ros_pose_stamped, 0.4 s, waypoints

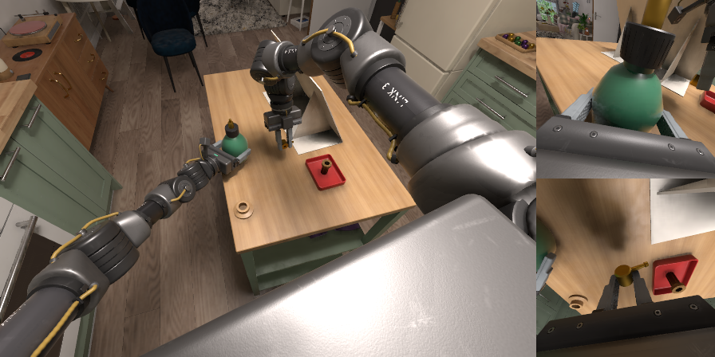R 587 -303 84, -32 2 -95, -7 -100 0, 24. L 683 -159 46, 53 -82 -22, -84 -54 0, 92. Base. Head -24 55. Camera 116 -30 651, 53 -24 -82, -41 -91 0
right_pose: {position: {x: 0.5865, y: -0.3030, z: 0.0844}, orientation: {x: -0.986, y: 0.034, z: 0.162, w: 0.005}}
right_gripper: {position: 0.0242}
left_pose: {position: {x: 0.6830, y: -0.1586, z: 0.0462}, orientation: {x: 0.685, y: -0.375, z: 0.548, w: 0.300}}
left_gripper: {position: 0.0915}
base: {forward: 0.0000, left: 0.0000, turn_left: 0.000}
head: {pan: -0.422, tilt: 0.955}

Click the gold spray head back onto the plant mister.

right_pose: {position: {x: 0.5906, y: -0.2939, z: 0.1644}, orientation: {x: -0.986, y: 0.033, z: 0.162, w: 0.005}}
right_gripper: {position: 0.0000}
left_pose: {position: {x: 0.6828, y: -0.1585, z: 0.0462}, orientation: {x: 0.685, y: -0.374, z: 0.548, w: 0.299}}
left_gripper: {position: 0.0816}
base: {forward: 0.0003, left: 0.0000, turn_left: -0.001}
